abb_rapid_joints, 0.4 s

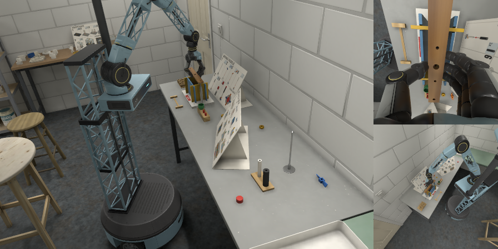R joints -56 35 2 109 -1 36 31, 400 528 197, -1 0 -100, 89 45 0, 32, tips 0 -28 175, 30 28 177, 0 28 178, -30 28 178. Torso joints 644. Base. Camera 855 -1483 1034, -23 82 -52, 97 21 -11
MoveAbsJ [-55.6,34.6,1.8,109.0,-1.0,36.3,30.8], vmax, fine, tool0;
g_MoveTo 32.4;
Set_thumb [0.0,-27.9,174.7];
Set_index [30.3,28.0,177.4];
Set_middle [0.0,27.9,177.6];
Set_ring [-30.3,27.8,177.9];
Set_torso [643.7];
Set_base [0.0,0.0,0.0];

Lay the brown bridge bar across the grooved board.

MoveAbsJ [-56.0,34.6,1.5,109.4,-1.2,35.6,31.2], vmax, fine, tool0;
g_MoveTo 17.5;
Set_thumb [0.0,-10.4,168.9];
Set_index [30.3,18.2,174.6];
Set_middle [0.0,17.0,174.6];
Set_ring [-30.3,18.7,174.9];
